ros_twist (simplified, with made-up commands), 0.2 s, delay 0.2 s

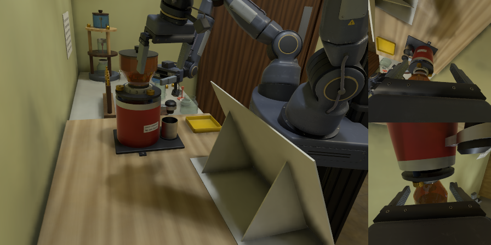R 544 -27 222, 54 84 0, -84 54 0, 104. L 482 180 317, 21 -23 -95, 75 66 0, 110. Base. Camera 406 836 470, 1 -91 -42, -100 -5 7

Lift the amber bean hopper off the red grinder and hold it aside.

right_twist: {linear: {x: 0.053, y: 0.088, z: 0.000}, angular: {x: 0.00, y: 0.00, z: 0.00}}
right_gripper: {position: 0.098}
left_twist: {linear: {x: 0.000, y: 0.000, z: 0.000}, angular: {x: 0.00, y: 0.00, z: 0.00}}
left_gripper: {position: 0.110}
cmd_vel: {linear: {x: 0.000, y: 0.000}, angular: {z: 0.00}}
